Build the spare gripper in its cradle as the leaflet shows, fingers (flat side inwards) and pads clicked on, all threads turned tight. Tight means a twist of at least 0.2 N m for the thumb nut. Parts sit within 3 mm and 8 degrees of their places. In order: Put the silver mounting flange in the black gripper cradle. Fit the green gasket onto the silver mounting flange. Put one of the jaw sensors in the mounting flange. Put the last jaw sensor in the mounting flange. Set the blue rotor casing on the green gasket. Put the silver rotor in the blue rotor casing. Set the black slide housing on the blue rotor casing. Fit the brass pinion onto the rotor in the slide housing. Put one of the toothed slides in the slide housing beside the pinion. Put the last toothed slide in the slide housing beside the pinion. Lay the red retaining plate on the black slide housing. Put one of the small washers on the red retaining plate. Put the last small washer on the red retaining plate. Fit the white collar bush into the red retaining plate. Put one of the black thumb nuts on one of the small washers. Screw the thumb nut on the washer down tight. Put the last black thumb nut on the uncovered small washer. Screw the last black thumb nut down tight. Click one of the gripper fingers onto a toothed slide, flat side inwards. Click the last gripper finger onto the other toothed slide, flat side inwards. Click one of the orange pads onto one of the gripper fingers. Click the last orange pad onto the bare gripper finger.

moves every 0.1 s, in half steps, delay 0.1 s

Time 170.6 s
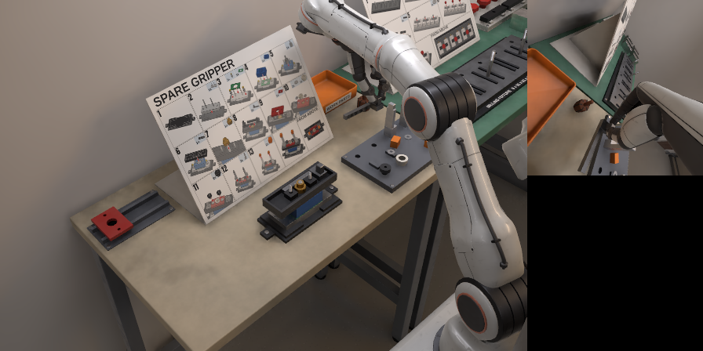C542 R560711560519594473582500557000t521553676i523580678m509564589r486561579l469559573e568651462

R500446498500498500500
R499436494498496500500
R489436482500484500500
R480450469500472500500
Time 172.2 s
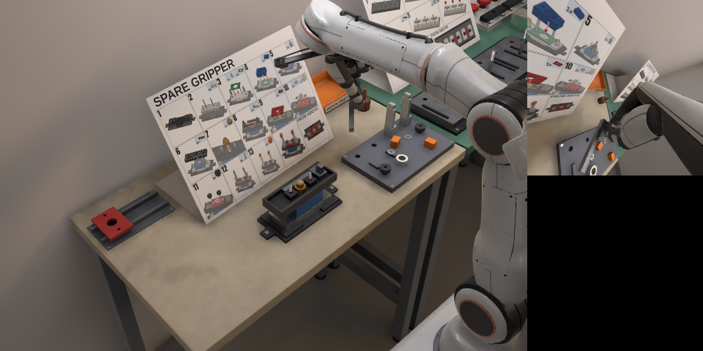C542 R544694537538593498512497599000t521553676i523580678m509564589r486561579l469559573e583630423

R477494461500462502500
R477496461500462500500
R478496459498464500500
R480496459498464500500
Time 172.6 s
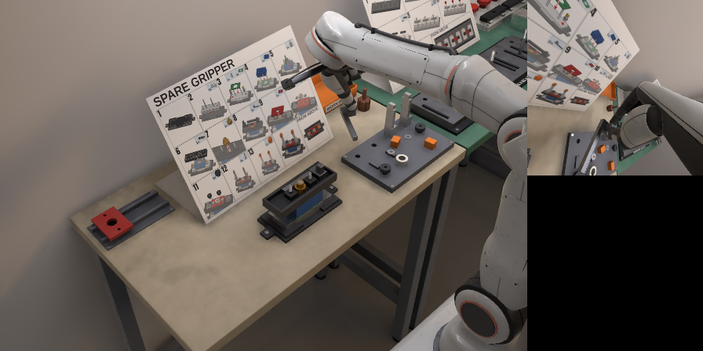C542 R539693529538592510483497599000t521553676i523580678m509564589r486561579l469559573e591629412

R479494461500462500500
R477494461500462500500
R477496461498464500500
R479496461498464502500
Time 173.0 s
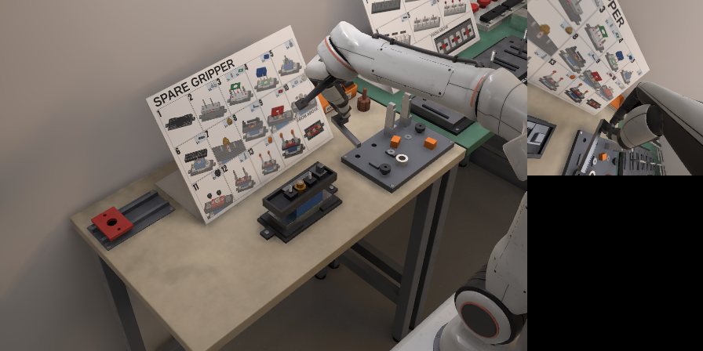C542 R533693520535591521453497588000t521553676i523580678m509564589r486561579l469559573e598629404

R479496461500462502500
R479494461500462500500
R479496461500464500500
R479496461500462502500
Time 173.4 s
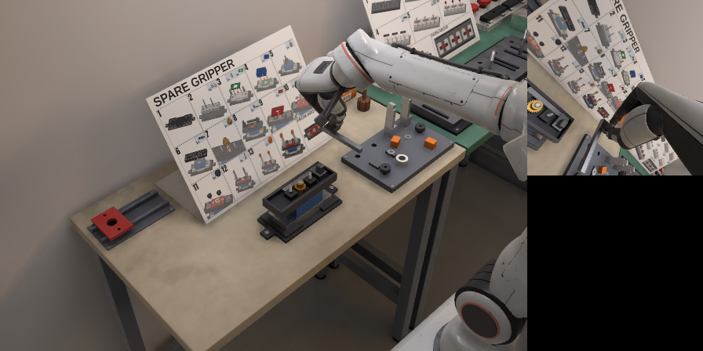C542 R528692513529591530433497574000t521553676i523580678m509564589r486561579l469559573e604630397

R481496462500462502500
R481496464498462502500
R481496464498464502500
R481496464500464502500
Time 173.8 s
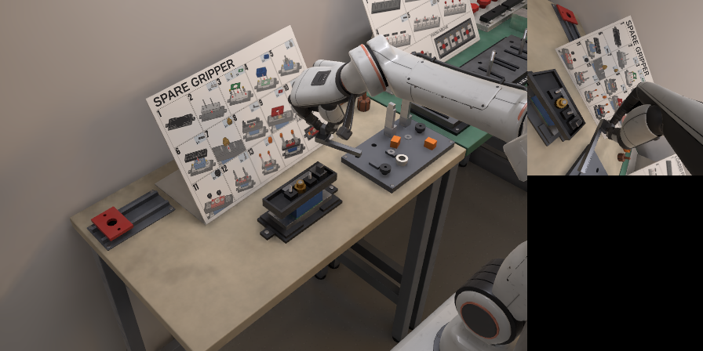C542 R522692504519590539413497549000t521553676i523580678m509564589r486561579l469559573e609632391

R481496464500462502500
R481496464500462500500
R479496463500462500500
R479496463498462502500
